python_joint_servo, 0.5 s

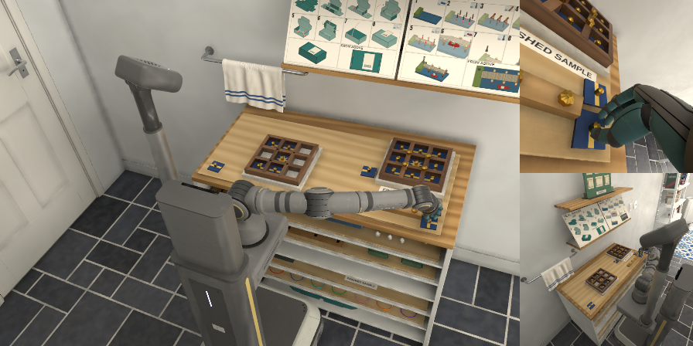R joints 90 75 55 44 -31 48 -40, 347 -557 39, 0 0 -100, 91 -42 0, 15, tips 13 25 104, 18 53 105, 4 53 106. Torso joints 445. Base. Camera -837 -626 1341, 63 38 -68, 43 -90 -11
arm.servo_j([1.568, 1.306, 0.967, 0.765, -0.535, 0.840, -0.705])
arm.gripper.move(0.015)
arm.move_thumb(0.013, 0.025, 0.104)
arm.move_index(0.018, 0.053, 0.105)
arm.move_middle(0.004, 0.053, 0.106)
torso.move(0.445)
base.move(0.000, 0.000, 0.000)

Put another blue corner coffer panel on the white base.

arm.servo_j([1.569, 1.321, 0.963, 0.770, -0.535, 0.824, -0.713])
arm.gripper.move(0.000)
arm.move_thumb(0.013, 0.029, 0.104)
arm.move_index(0.018, 0.048, 0.105)
arm.move_middle(0.004, 0.047, 0.105)
